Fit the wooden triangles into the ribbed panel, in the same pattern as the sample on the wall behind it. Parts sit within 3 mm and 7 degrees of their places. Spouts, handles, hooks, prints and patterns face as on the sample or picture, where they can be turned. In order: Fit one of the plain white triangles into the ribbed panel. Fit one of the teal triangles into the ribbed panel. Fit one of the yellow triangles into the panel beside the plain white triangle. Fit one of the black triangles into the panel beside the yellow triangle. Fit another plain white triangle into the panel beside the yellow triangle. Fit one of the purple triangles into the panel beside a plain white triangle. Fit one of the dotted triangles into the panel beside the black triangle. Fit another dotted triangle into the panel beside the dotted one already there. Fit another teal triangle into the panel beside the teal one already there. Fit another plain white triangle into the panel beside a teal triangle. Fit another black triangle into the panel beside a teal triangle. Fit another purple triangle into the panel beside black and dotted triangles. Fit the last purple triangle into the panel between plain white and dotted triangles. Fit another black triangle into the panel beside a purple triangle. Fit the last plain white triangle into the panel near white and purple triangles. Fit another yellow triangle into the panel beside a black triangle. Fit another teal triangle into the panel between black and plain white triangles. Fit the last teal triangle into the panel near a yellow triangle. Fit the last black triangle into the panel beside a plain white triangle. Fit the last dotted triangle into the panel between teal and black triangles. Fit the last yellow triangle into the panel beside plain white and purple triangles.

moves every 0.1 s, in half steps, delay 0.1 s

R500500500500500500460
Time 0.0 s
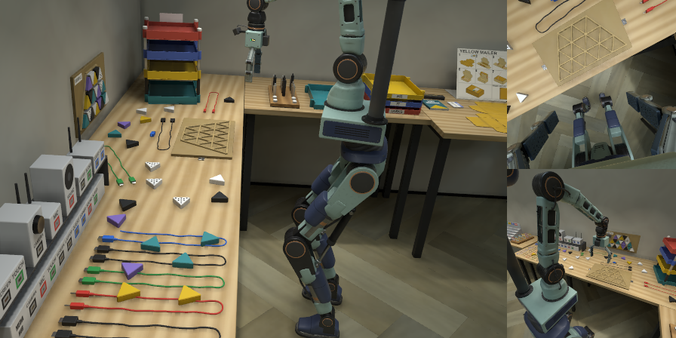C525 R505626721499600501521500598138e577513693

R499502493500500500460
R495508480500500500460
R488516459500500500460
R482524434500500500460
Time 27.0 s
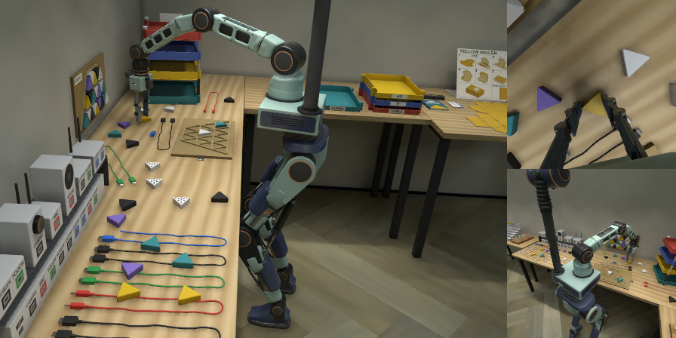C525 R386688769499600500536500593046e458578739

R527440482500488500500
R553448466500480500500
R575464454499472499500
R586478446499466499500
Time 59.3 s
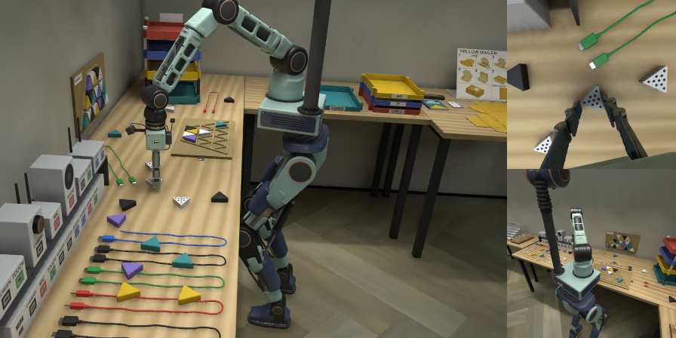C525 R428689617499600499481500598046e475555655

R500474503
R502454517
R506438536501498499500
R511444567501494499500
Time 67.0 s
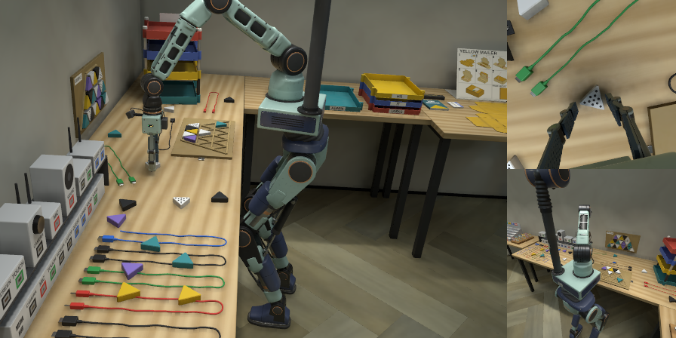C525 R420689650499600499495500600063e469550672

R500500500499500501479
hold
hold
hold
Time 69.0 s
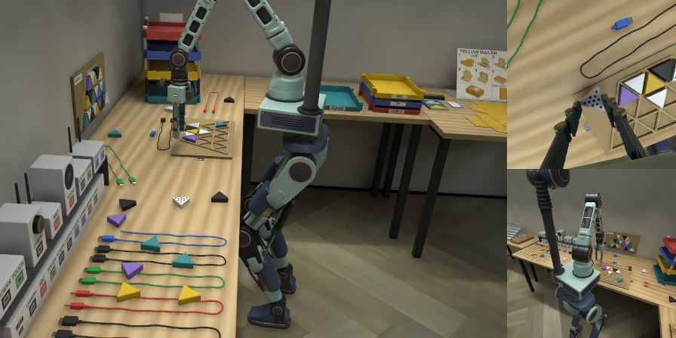C525 R438675696498600500521501598046e483530696

R538500604500516500500
R540500603500516500500
R540500603501516499500
R540500603501518499500
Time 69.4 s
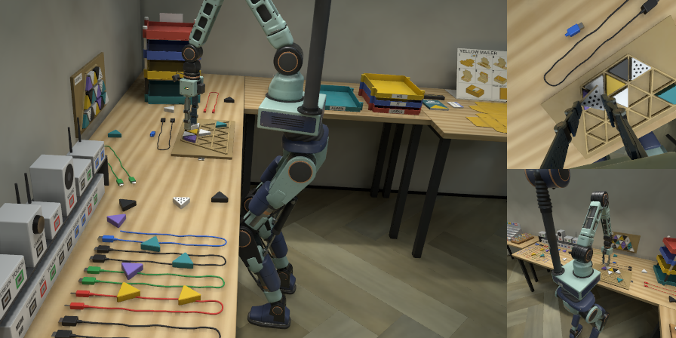C525 R446675719498600499533501594046e487527709

R540502603501518499500
R537508600501516499500
R531514589500514500500
R522528561500512500500
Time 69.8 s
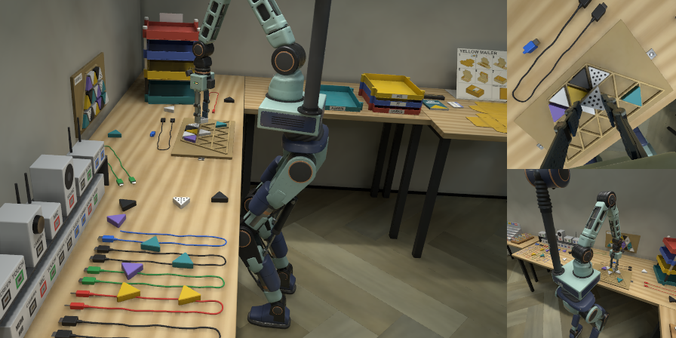C525 R455676742499600500545501589046e490527721

R513538534503508500500
R505534514
R500522503
R500510500500500500500
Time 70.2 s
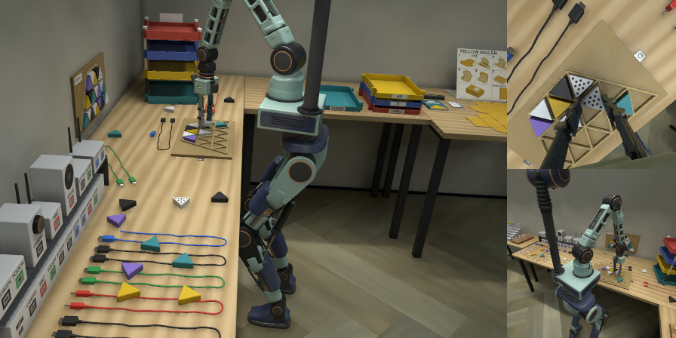C525 R458683749499600501549500587046e486532729

hold
hold
R500506497
R500512497
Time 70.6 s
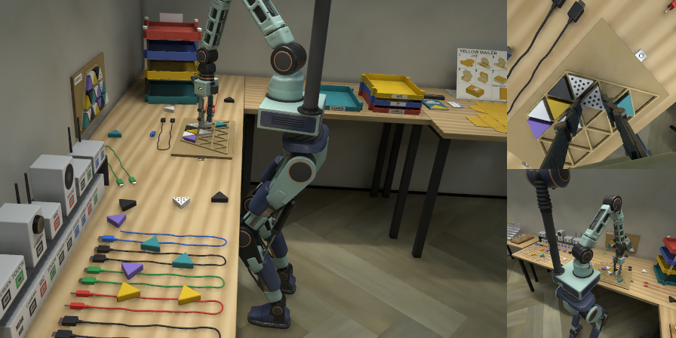C525 R458684749499600500549500587046e486533729

R499514499
R500512500
R500508500
R500504500500500500510
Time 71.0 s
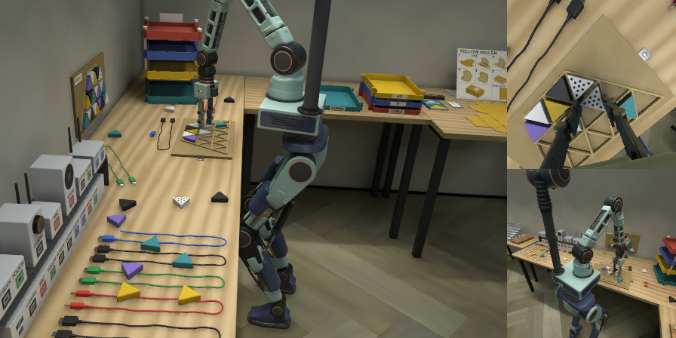C525 R458687749499600500549500587046e484534731

R500500500500500500505
R500500500
hold
R500498500
R500488500
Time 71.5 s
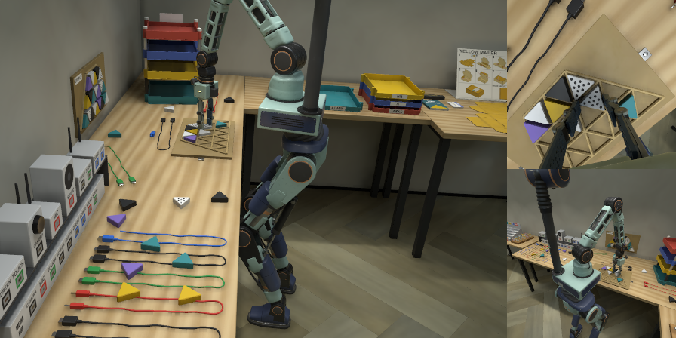C525 R457687748499600500549500587052e484535731

R496474498500500500512
R473462492500496500500
R445460486500492500500
R419472478501488499500
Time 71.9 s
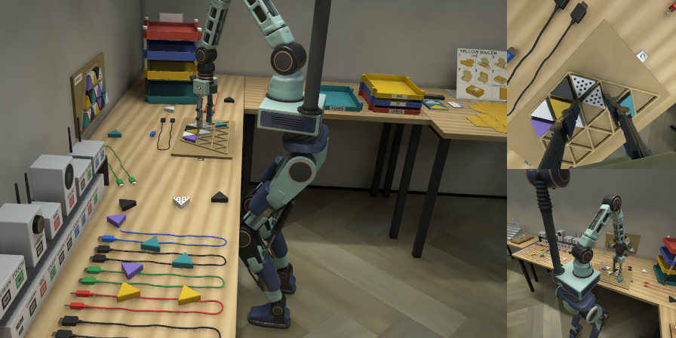C525 R455681748499600500548500588063e486532728

R402486475501484499500
R396496472500480500500
R396498472499478501500
R396500472500478500500
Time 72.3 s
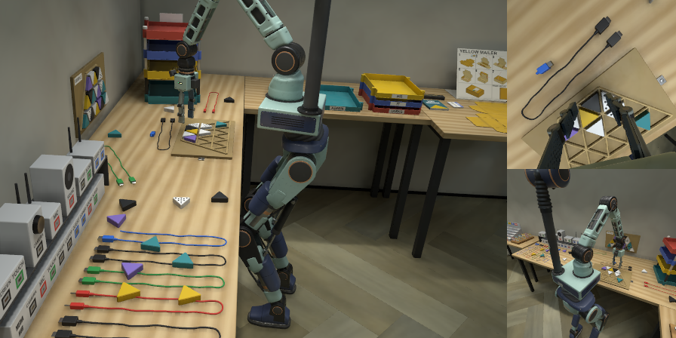C525 R432677741499600501535500594064e477537721

R396502472500480500500
R395502470500480503500
R396500472500480503500
R396500472500478503500
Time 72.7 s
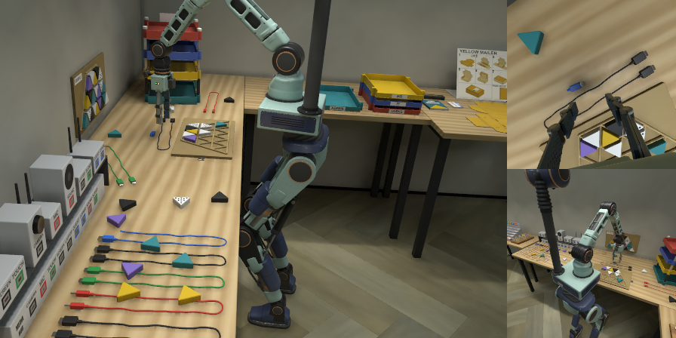C525 R409677735500600500520500598064e467547718

R393502472499478501500
R395502473500480500500
R396504474501480501500
R402510472500478503500
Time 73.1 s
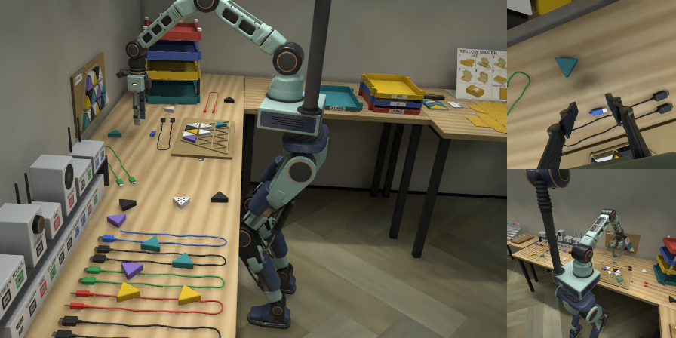C525 R386677729501600500504500600064e457563716

R412516476500480503500
R434526485500484503500
R455534490500486503500
R477528497500492503500
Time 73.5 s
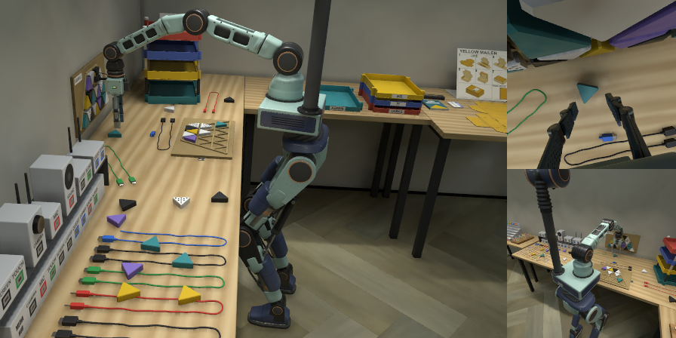C525 R370681724501600500491500600064e451579714

R493520498500496503500
hold
R499502501
hold
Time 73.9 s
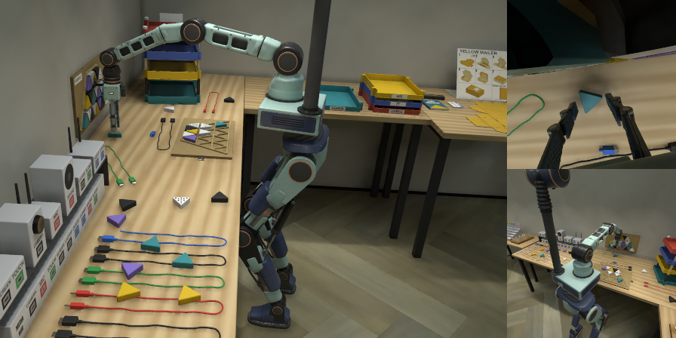C525 R368686724500600500487500599064e449585714

hold
R500504500
R499510501500500503500
R499512501
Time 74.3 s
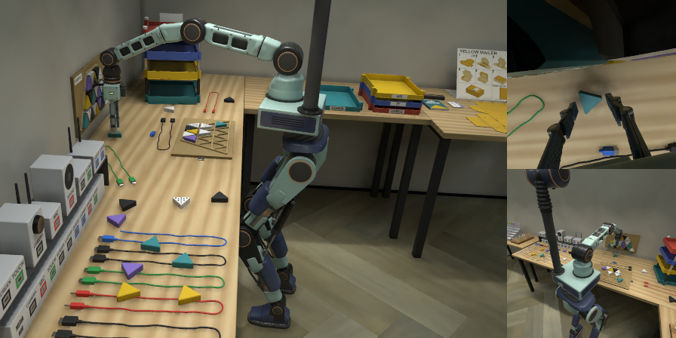C525 R367686724499600500487499599064e449585714

R500510503
R499508501
hold
hold
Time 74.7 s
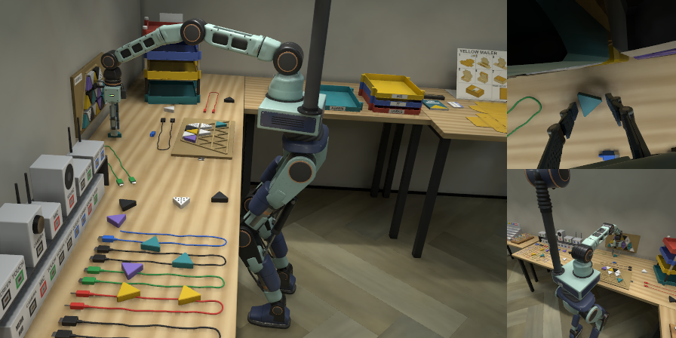C525 R367688724498600500487499599064e449586715

R501500499500500500479
hold
hold
hold
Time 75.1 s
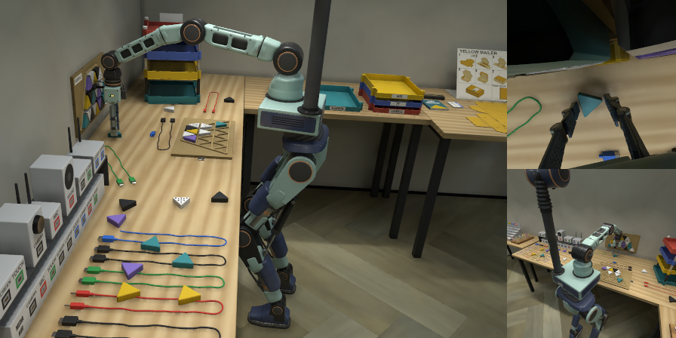C525 R367688724498600500487499599047e449585715

hold
hold
R500498500500500500495
R500486500
R503472503
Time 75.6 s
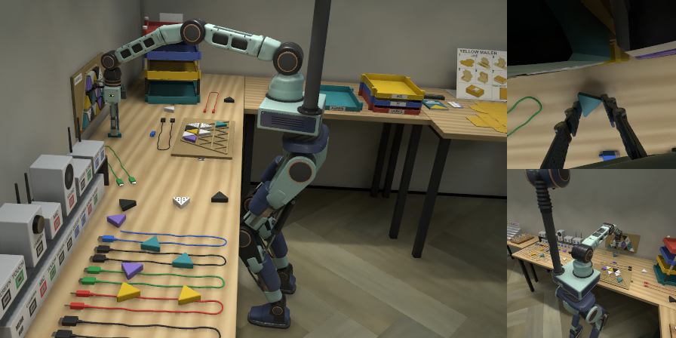C525 R367687724498600500487499599046e449585715

R518450508500502500500
R539438515501506499500
R567444525501512499500
R590466534499518499500
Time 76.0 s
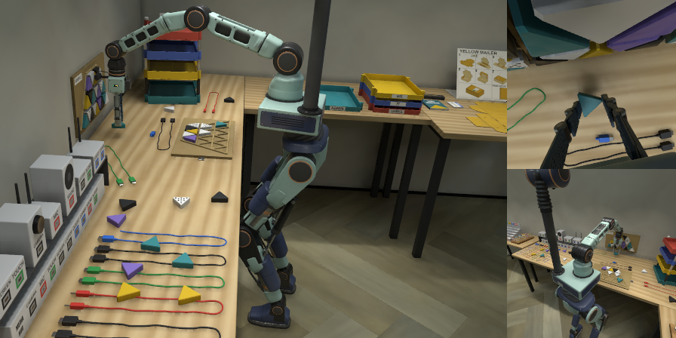C525 R373677727498600501490499600046e452573715

R601484540499520499500e546410511
R605494541500520497500
R605498538500520497500
R604500540500520497500
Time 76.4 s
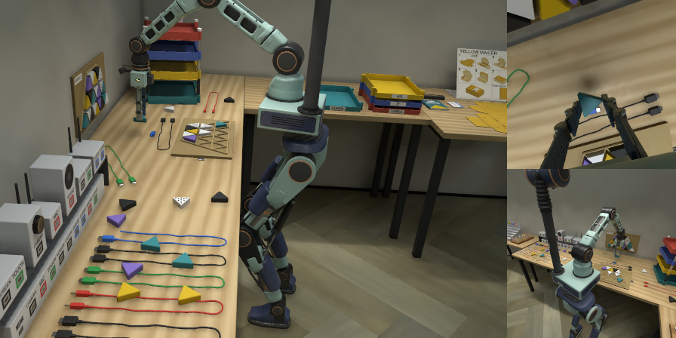C525 R398674736498600501507499600046e466549718

R605500541500520497500
R604500540499518499500
R604500540499518499500
R601500540500520497500
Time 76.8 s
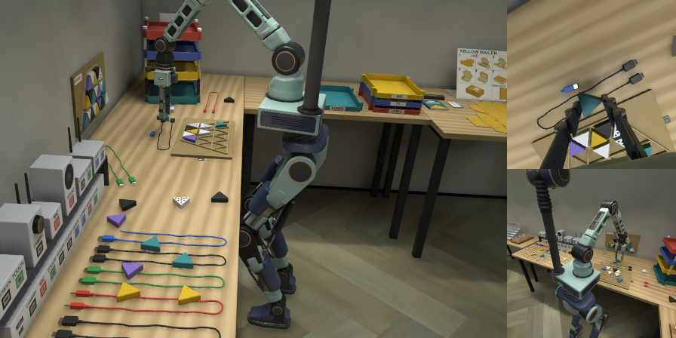C525 R418674744498600501520500598046e474540722

R602500538500520497500
R601500540499520499500
R602500541500520500500
R601502540501520499500
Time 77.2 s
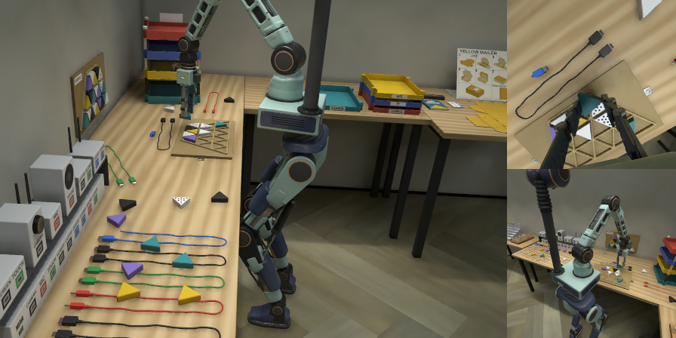C525 R441674753498600501535500594046e484533726

R595506537500518497500
R584514533499516499500
R560528523499512499500
R534538512501508499500
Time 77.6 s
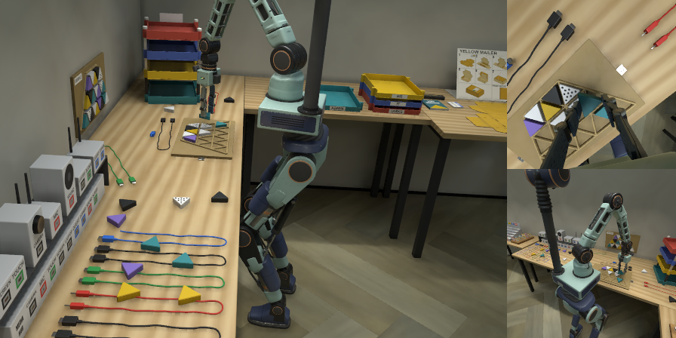C525 R460676761498600501547500588046e492529732

R513534505501504499500
R504522502
R500510500
hold
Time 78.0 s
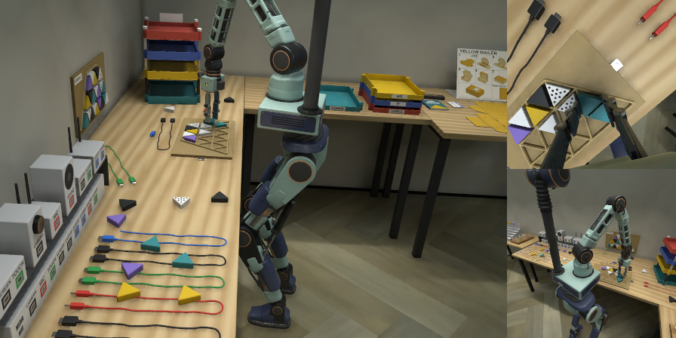C525 R463683762499600501549500587046e490532736

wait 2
R499502501
R499506501
R500506500
R500506500
